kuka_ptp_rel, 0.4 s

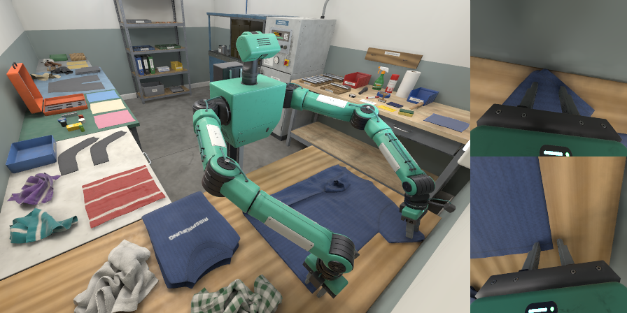R joints 89 24 -107 54 -79 78 -62, 760 -247 839, -6 -1 -100, 100 0 -6, 35. L joints 90 23 -112 52 93 -55 32, 847 246 843, 34 0 -94, 0 -100 0, 45. Torso joints 601. Base. Camera 863 -646 1555, -66 48 -58, 57 82 3

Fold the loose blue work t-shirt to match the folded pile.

R: PTP_REL {A1 -0.14, A2 -0.03, A3 -0.01, A4 -0.08, A5 -0.04, A6 -0.11, A7 -0.03}
L: PTP_REL {A1 -0.20, A2 -0.19, A3 0.08, A4 -0.37, A5 0.02, A6 0.05, A7 -0.16}
